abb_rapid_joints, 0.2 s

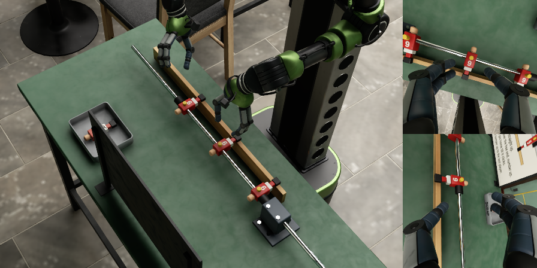R joints -1 -16 113 27 -104 -20, 410 -83 160, 47 61 -64, 78 5 62, 78, tips 0 -48 145, 12 47 147, -12 47 147. L joints 5 -23 122 37 -75 91, 402 193 160, 33 9 -94, 27 -96 0, 52, tips 0 35 146, 12 -34 147, -12 -34 147. Torso joints 821. Base. Camera 997 987 1530, -31 -48 -82, -85 53 1
T_ROB_R: MoveAbsJ [-0.9,-15.6,112.5,27.1,-104.1,-20.4], vmax, fine, tool0;
T_ROB_R: g_MoveTo 78.4;
T_ROB_R: Set_thumb [0.0,-48.4,145.1];
T_ROB_R: Set_index [11.5,47.1,146.6];
T_ROB_R: Set_middle [-11.5,47.1,146.8];
T_ROB_L: MoveAbsJ [5.1,-23.4,122.4,37.3,-75.3,91.2], vmax, fine, tool0;
T_ROB_L: g_MoveTo 52.2;
T_ROB_L: Set_thumb [0.0,35.3,145.8];
T_ROB_L: Set_index [11.5,-34.0,146.9];
T_ROB_L: Set_middle [-11.5,-33.9,146.9];
Set_torso [821.4];
Set_base [0.0,0.0,0.0];

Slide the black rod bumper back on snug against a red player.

Stop;
